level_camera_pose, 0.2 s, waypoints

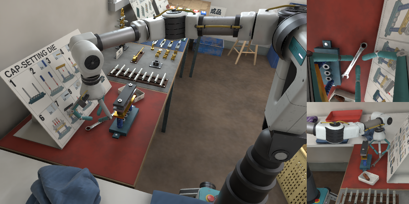R -167 588 623, 1 100 8, -76 -4 65, 28, tips 0 -21 167, 18 10 168, -17 10 168. Base. Camera 597, 6 60 80, 100 -9 0
R458647406501600508424496565028t500500500i500500500m500500500 B500500500

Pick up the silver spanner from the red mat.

R458648406501600508425496566029t500501500m500499500
